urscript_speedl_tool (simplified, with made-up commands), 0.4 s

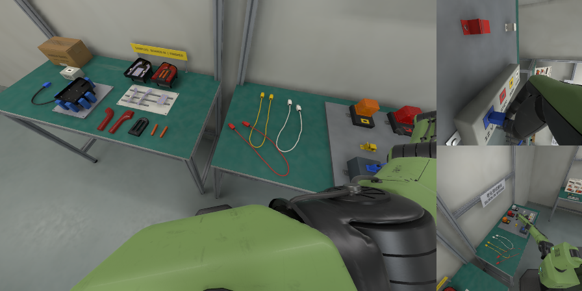R 754 497 135, -15 62 -77, 99 6 -15, 0, tips 14 41 123, 16 57 125, 6 44 70, -10 40 62. Base. Camera 575, 0 87 49, 100 0 0

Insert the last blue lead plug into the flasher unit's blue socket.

speedl(in_tool([0.005, -0.003, 0.001, -0.01, 0.00, 0.01]), a=5)
rq_move(255)
set_thumb([-0.001, -0.006, 0.002])
set_index([-0.001, 0.007, 0.003])
set_middle([0.000, 0.002, -0.012])
set_ring([0.000, 0.003, -0.006])
set_base([0.000, 0.000, 0.000])
